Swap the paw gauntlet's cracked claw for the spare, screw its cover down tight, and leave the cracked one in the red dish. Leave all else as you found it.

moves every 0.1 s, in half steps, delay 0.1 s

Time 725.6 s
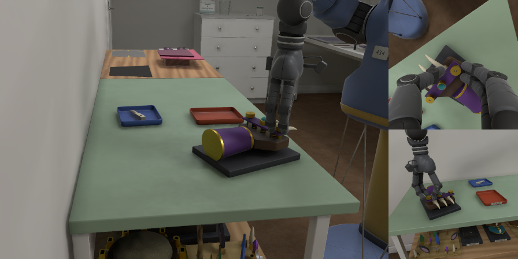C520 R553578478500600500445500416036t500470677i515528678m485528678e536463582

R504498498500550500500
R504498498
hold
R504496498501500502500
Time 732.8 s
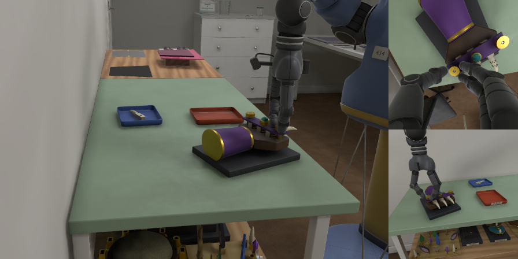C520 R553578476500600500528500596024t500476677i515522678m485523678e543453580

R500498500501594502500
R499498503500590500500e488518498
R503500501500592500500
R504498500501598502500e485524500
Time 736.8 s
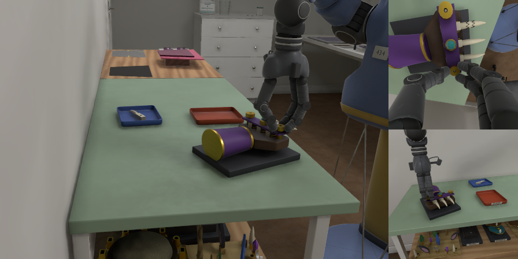C520 R552578476501600500587500550013t500482676i515519678m485516678e546449579

R503496501500396500500e534468488
R502496499500394500500
R502496499500394500500
R502496499500394500500e535468486
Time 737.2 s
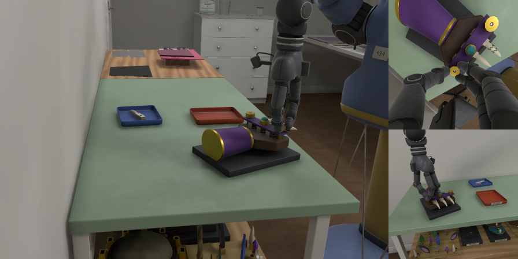C520 R553578476500600500527500596013t500481676i515518678m485515678e554442577

R500496500500394500500
R503496501500394500500e542468485
R503496501500394500500
R502496499498392501500
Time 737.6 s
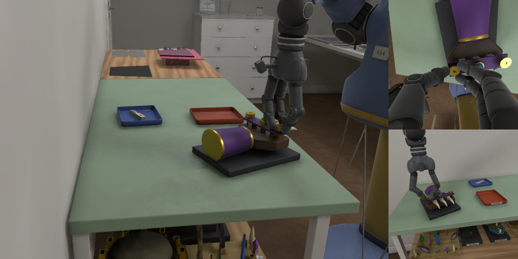C520 R553578476500600501450500587013t500481676i515518678m485515677e563434574

R502496499500394500500e543472483
R502496499500394500500
R502496499500394500500e547474479
R503496501499394498500
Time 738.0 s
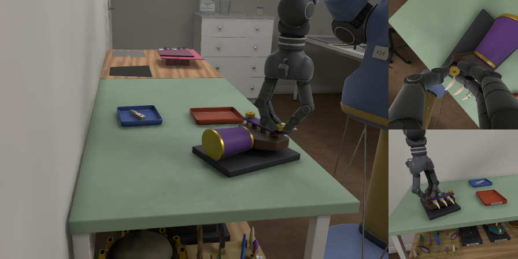C520 R554578477500600500403500526013t500481676i515518678m485515677e573428571

R503496501499394498500
R503496501500406500500e546482479
R504496498500446500500
hold
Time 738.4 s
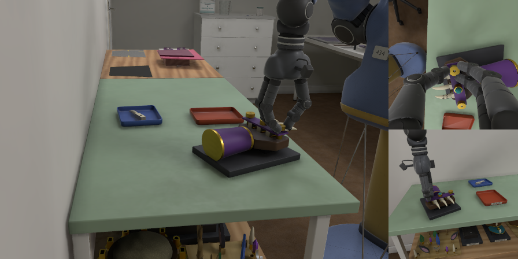C520 R553578477500600500406500465013t500481676i515518678m485515678e582424567

hold
R502498499500500500500
Rm500494499
hold
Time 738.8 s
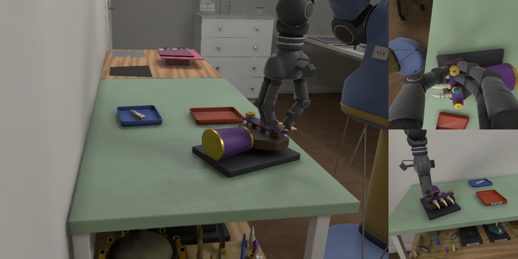C520 R553578477500600500407501464013t500481676i515518678m485515678e581424567

hold
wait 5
R504498498498512501500t500506498i500494498m500497499e477512507
R506498498498530501500t500501500i500499500m500499500
R505498496500560500500t500499500i500501500m500501500
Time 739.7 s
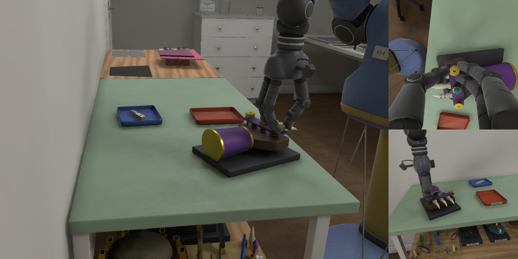C520 R553578477500600500405500470013t500481676i515518678m485515678e578425569

R504496494500590500500t500497500i500503500m500502500
R504496494500606500500t500496500i500504500m500503500
R501498497501610502500t500496500i500504500m500503500
R501500497501610502500t500498500m500502499
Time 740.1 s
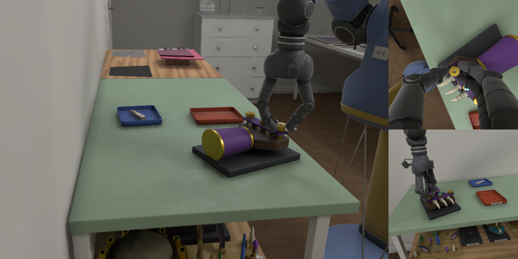C520 R553578476500600500406500535021t500477677i515521679m485520679e568431573

R501498497500608500500
R500498500500606500500m500503500e454534510
R499498498501608502500m500502500
R501498497501608502500
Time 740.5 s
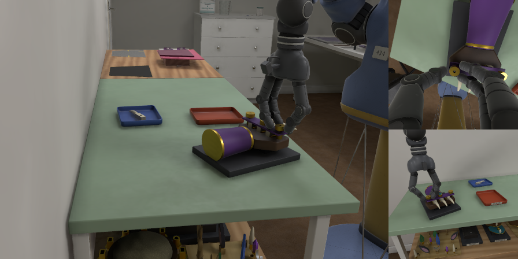C520 R553578476500600500460500592024t500476677i515523679m485522678e559437576

R500498500500606500500e458538508
R498498501500604500500
R500498500501602502500
R501498502501604502500e467538505
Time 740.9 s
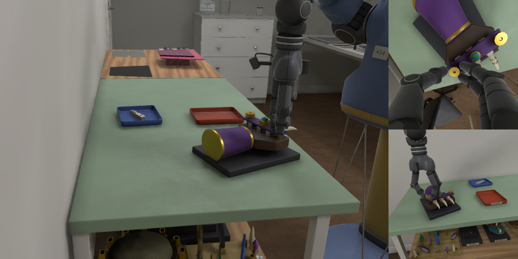C520 R552578476500600500536500593025t500476677i515523679m485523679e550445578

R501498502500604500500
R501498502500604500500
R503498501500602500500e472536500
R503498501501602502500
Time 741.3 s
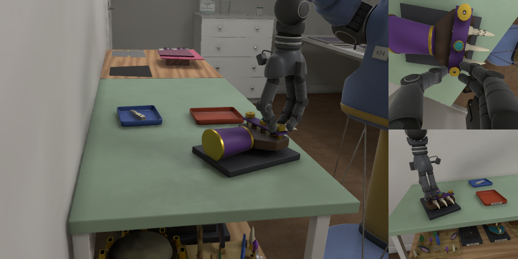C520 R552578477500600500591500542025t500476677i515523679m485523679e543452581

R503496501501604502500
R503498503500602500500e475536502
R503500503500600500500
R505498502500600500500
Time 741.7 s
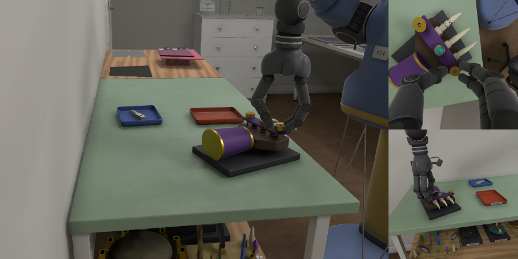C520 R552578477500600500595500468025t500476677i515523679m485523679e538459582

R504498500500596500500e482532499
R504498500500596500500
R506498500500598500500
R504498500502598499500e483530496
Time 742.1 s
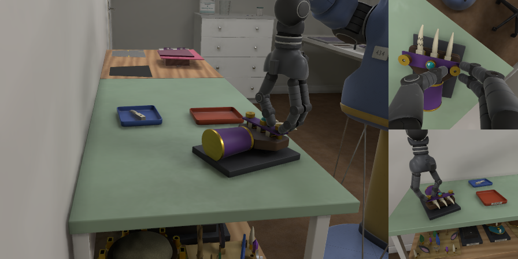C520 R552578478500600499550499413025t500476677i515523679m485523679e534466583

R504500500502598499500
R506500500501598502500
R506502500501600502500e488530496
R504498498501598502500
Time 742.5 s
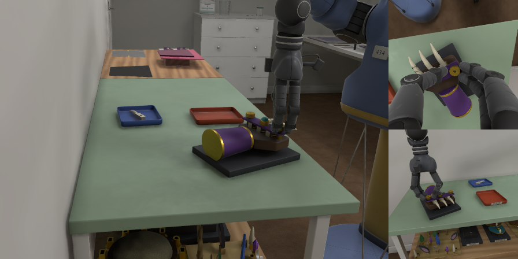C520 R553578478500600500479500402025t500476677i515523679m485523679e531472582

R504496498500572500500
R504498498500534500500
hold
hold
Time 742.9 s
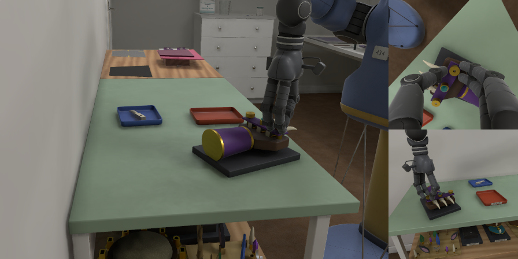C520 R553578478500600500441500419025t500476677i515523679m485523679e530474582

Rt500501500i500498500m500498500
R502498499500498500500t500505500i500494500m500494500e504490500
R504498498500494500500e511478500
R504496500500482500500t500505500i500494500m500494500e513472501
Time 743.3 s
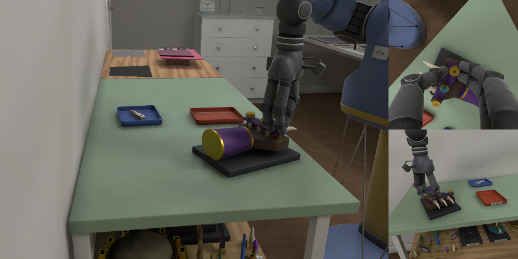C520 R553578477500600500442500419019t500478677i515520679m485520679e531471582

R503498501500466500500t500500499i500493500m500494500e504490500
R503496501500438500500t500502499i500497499m500497499
R501498502500416500500t500506497i500494497m500495497
R501498502500404500500t500510497i500492496m500493497e511480500
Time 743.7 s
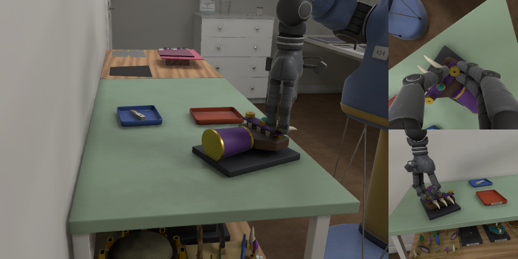C520 R553578477500600500473500404016t500479676i515518679m485517679e533468582

R503498501500402500500t500510497i500491496m500493497
R502496499500402500500e516474498
R502496499500400500500
R502496499500398500500m500493497e519470494
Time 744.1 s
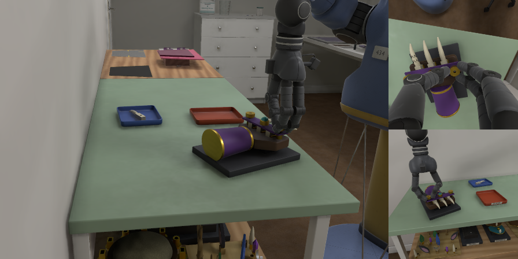C520 R552578477500600500543500410013t500481676i515518678m485516678e536462582

R502496499500396500500
R502496499500398500500e521472494
R502496499500398500500
R504496498500398500500e526470489
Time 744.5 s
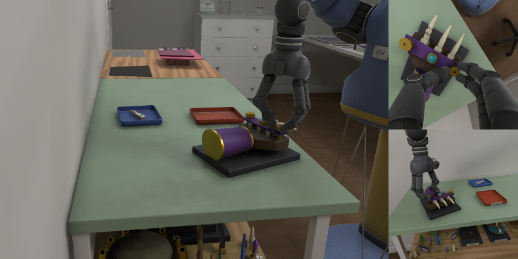C520 R552578477500600500593500464013t500481676i515518678m485516678e541455581

R504496498500398500500
R504496498500398500500e528470489
R504496498500398500500
R504496498500400500500e532470487
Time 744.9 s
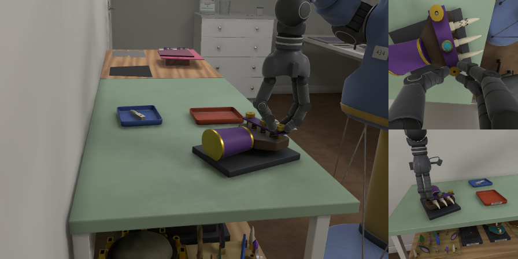C520 R552578476500600500592500538013t500481676i515517678m485516678e547448579

R504496498500398500500
R504496498500396500500
R504496498500396500500e535468486
R504496500500394500500
